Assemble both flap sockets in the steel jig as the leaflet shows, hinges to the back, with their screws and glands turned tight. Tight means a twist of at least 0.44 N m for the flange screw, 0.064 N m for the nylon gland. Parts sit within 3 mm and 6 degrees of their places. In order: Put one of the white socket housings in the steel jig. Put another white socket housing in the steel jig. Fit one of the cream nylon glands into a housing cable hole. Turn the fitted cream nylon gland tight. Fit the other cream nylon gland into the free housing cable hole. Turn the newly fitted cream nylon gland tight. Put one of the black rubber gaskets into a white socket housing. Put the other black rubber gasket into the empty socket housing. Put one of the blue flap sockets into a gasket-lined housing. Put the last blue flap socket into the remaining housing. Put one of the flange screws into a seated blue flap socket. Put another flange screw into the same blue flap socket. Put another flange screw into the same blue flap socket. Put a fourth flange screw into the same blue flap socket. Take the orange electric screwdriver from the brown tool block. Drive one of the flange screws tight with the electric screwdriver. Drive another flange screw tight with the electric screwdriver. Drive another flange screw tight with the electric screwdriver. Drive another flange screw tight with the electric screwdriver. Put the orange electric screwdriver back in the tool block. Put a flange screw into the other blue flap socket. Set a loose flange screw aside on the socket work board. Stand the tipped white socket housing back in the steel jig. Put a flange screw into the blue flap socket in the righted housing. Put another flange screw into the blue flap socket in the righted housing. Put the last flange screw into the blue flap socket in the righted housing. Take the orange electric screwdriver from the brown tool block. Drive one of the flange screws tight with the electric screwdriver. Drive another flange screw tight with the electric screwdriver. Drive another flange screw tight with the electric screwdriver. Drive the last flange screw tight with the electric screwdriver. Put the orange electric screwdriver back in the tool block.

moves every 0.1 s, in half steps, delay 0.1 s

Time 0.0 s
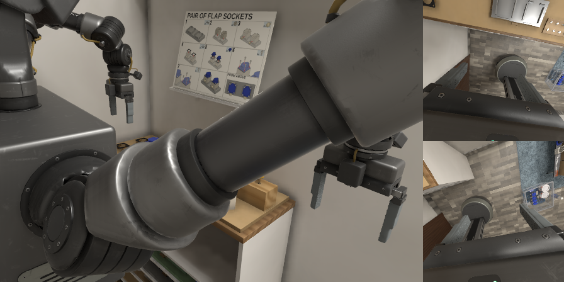C521 R562580360500600500568500426110e542498302 L424582505500600500568500426110e365495487

hold
R500496500 L500496500
R500488500e500488500 L500488500e500488500
R500476500e500476500 L500476500e500476500
R500464500e500462500 L500464500e500462500
R499454498e500456500 L499454498e499456498
R500442500e496448501 L500442500e499448496
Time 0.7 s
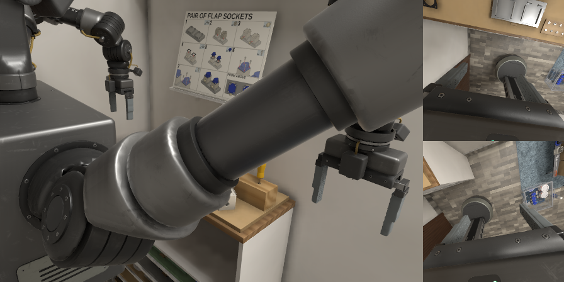C521 R562576360500600500568500426110e542494302 L424578505500600500568500426110e365491487

R500442500e496448501 L500442500e499448496
R500448500e497450500 L500448500e499452498
R499454498e500454500 L499454498e500454500
R500454500e500454500 L500454500e500454500
R500456500e500456500 L500456500e500454500
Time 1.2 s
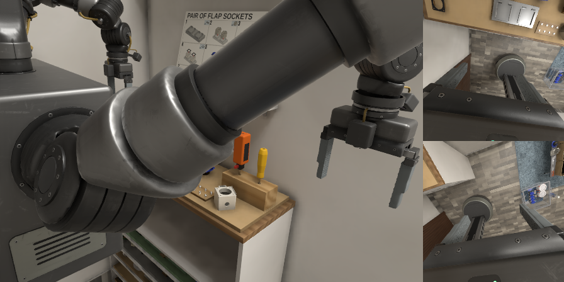C521 R562563360500600500568500426110e541482302 L424565505500600500568500426110e365479486

R500458500e503456500 L500458500e500456503
R500454500e500454500 L499454498e500454500
R500454500e500454500 L500454500e500454500
R500454500e500454500 L500454500e500454500
R500454500e500454500 L500454500e501454502
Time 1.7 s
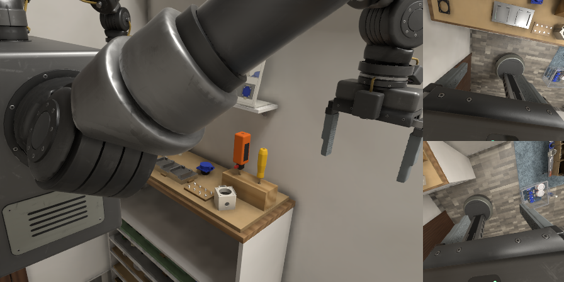C521 R562552360500600500568500426110e541471302 L424554505500600500568500426110e365468486

R500454500e500454500 L500454500e500454500
R500456500e500456500 L500456500e500456500
R500458500e500456500 L500458500e500456500
R498456501e500456500 L500456500e500456500
R498456501e500456500 L500456500e500456500
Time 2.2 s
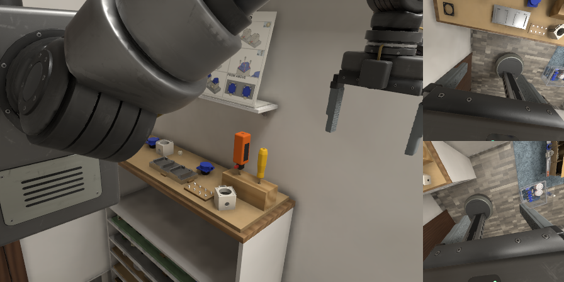C521 R562540360500600500568500426110e541458302 L424542505500600500568500426110e365455486

R499458498e502458499 L500460500e500458503
R499466498e506462498 L499468498e499460506
R500478500e504472499 L499478498e499472506
hold
hold
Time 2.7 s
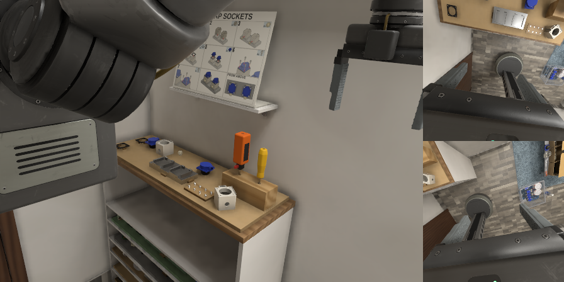C521 R562532360500600500568500426110e542451302 L424535505500600500567500426110e365447487

hold
hold
L500498500
hold
B500500504
B501500512
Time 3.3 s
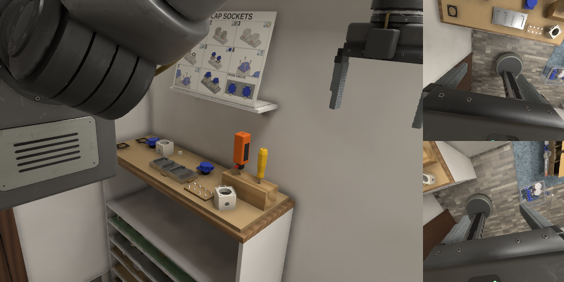C521 R562532360500600500568500426110e542450302 L424535505500600500568500426110e365447487

B502500523
L497500502 B503500535
R498498504 B504500546
B505500555
R498498504 L497500502 B506500563
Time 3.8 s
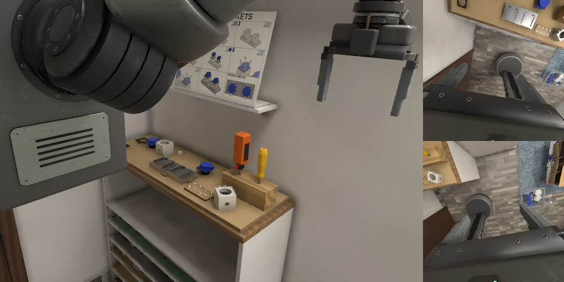C521 R562532378500600500576500435110e547450315 L408534506500600500576500435110e354447483

B506500569
R498500501 L497500500 B507500575
B507501580
B507501581
R498498501 B507501583
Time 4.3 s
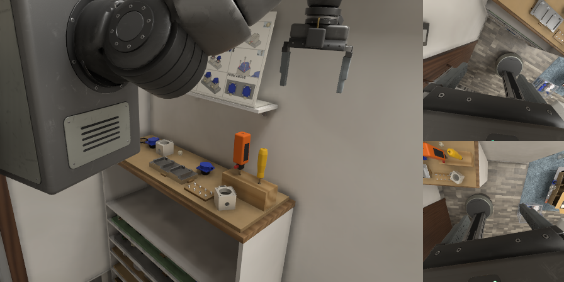C521 R554532420500600500590500457110e556450353 L371535502500600500590500457110e326447466

B508501581
B508500578
B507500574
B506500569
B505500562
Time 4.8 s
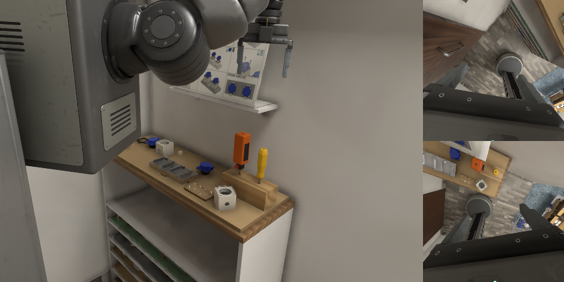C521 R531532463500600500599500487110e552450405 L331535485500600500599500486110e298447434

B505500553
R502500496 L502498499 B504500544
B503500533
B502500522
L504498499 B501500511
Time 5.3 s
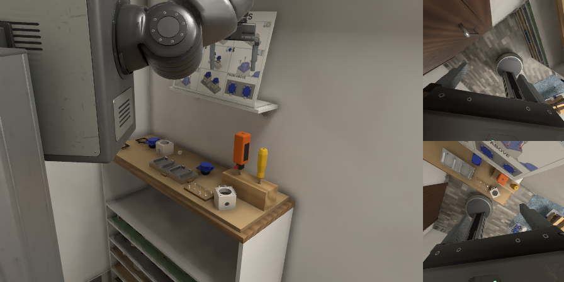C521 R516532479500600500600500501110e546450424 L315535474500600500600500501110e290447419

R505500497 L506498501 B503500499
B509500484
B518500468
R505502507 L503502508 B526499455
B532498443
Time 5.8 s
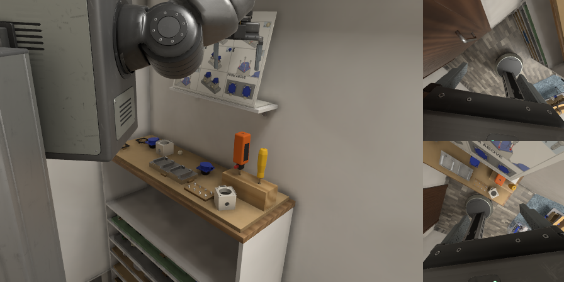C521 R523531478500600500600500494110e549450423 L323534486500600501600500494110e294447433

R506504508 L506502513 B537498434
B542497429
B544497426
R502500496 B544497424
B542497428
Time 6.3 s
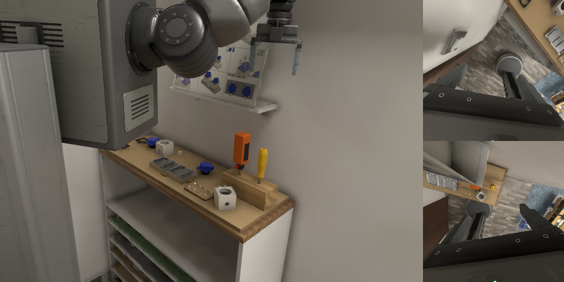C521 R548532470500600500596500471110e559450411 L356534525500600500596500471110e312447474

B539498433
B534498441
B527499453
L495498493 B520499465
R495496496 B511499481
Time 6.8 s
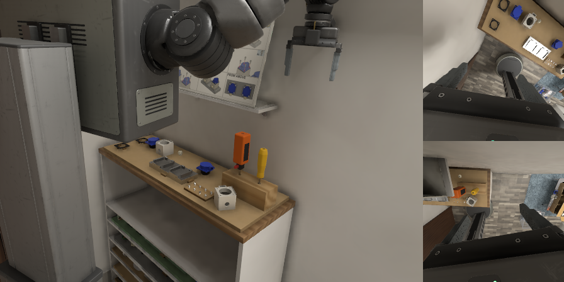C521 R569532459500600500587500452110e567450397 L392535553500600500587500451110e341447515

L491498494 B503500490
R492496499 L489500495 B497500490
B494500478
L499498496 B490500464
R507502495 L508496497 B487500452
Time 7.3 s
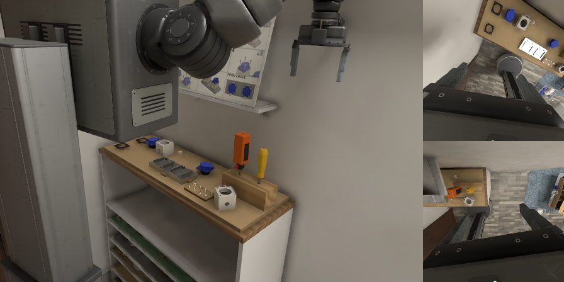C521 R571532448500600500583500445110e566450386 L401535555500600500583500445110e350447523

L509496496 B484500442
R504500492 B483501434
R498498494 L500498497 B480501426
L497500500 B479501422
B478501419
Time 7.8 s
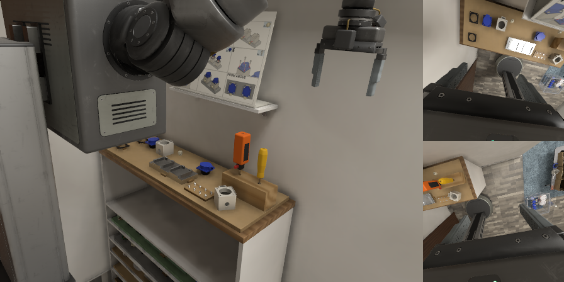C521 R572532409500600500570500429110e554450355 L429534550500600500570500428110e368447529

B478501418
B478501419
B479501422
B481501427
B483501436
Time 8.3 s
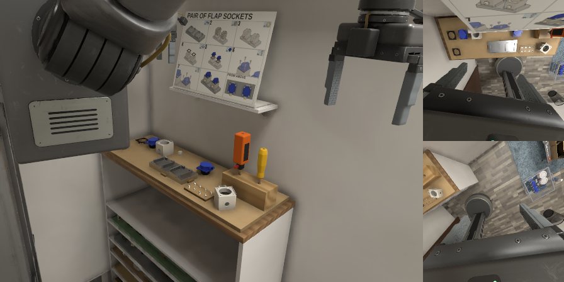C521 R558532361500600500547500412110e526450313 L461534536500600500547500412110e397447533

B485501445
B488501457
R501500504 L498502504 B492500469
R502500506 B495500483
L501502504
